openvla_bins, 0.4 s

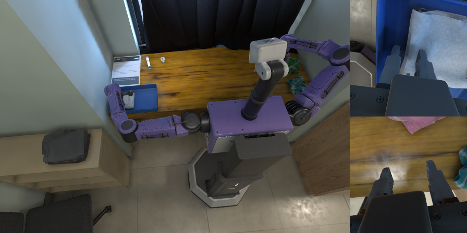R 644 -326 1317, 5 47 88, 98 -17 4, 54. L -353 -66 1351, 4 40 91, -9 -91 40, 26. Base. Camera 1179, -4 -47 -88

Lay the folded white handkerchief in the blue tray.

128 128 128 128 128 128 146 135 99 92 117 127 129 180 128 128 128
